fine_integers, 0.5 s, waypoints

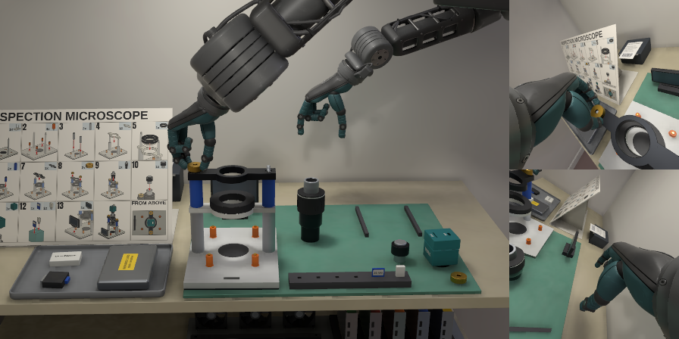R 458 -149 198, 0 0 -100, 91 42 0, 54, tips 15 -1 124, 15 94 125, 6 43 74, -10 41 66. L 501 224 216, 0 0 -100, -99 -16 0, 25, tips 15 -25 124, 24 -66 126, 6 -64 126, -10 -40 66. Base. Camera -453 1187 701, 60 -72 -35, -77 -64 -1
45805,-14896,19783,16858,26478,49,5426,1475,-71,12440,1504,9398,12530,597,4312,7368,-980,4078,6582,50147,22410,21642,-23934,20336,-25,2503,1509,-2536,12420,2385,-6649,12567,644,-6428,12577,-1015,-4036,6567,0,0,0

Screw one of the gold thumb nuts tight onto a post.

45791,-14890,19777,16859,26479,48,5443,1482,-151,12434,1509,9403,12527,599,4344,7344,-980,4067,6534,50079,22379,21630,-21320,23044,-25,606,1724,-4629,11819,2234,-5420,12235,547,-5514,12172,-1015,-4039,6186,-3,-5,4
